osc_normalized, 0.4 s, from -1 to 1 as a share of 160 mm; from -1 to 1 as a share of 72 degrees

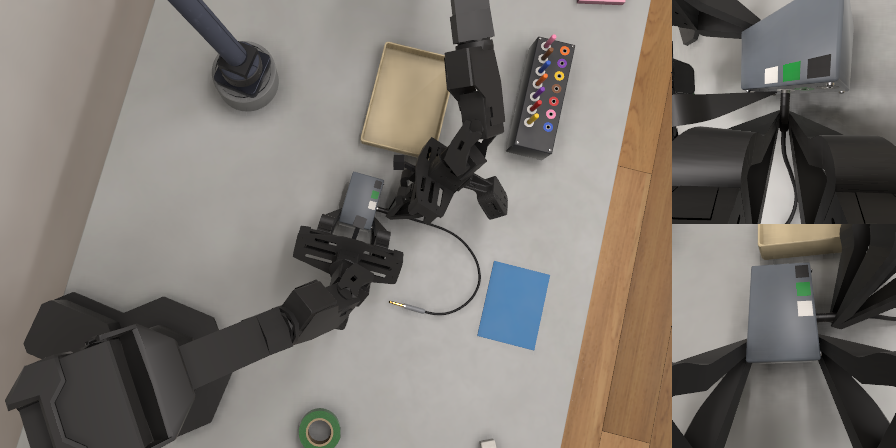R 249 -148 828, -10 61 -78, 99 13 -2, 49. L 299 -114 829, -28 -60 -75, -7 79 -61, 7. Camera 263 -256 1683, -5 11 -99, 92 38 0

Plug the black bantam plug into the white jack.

[-0.002, -0.001, 0.001, 0.000, 0.002, 0.001, -0.95, -0.002, -0.003, 0.002, -0.003, -0.001, -0.001, 0.34]
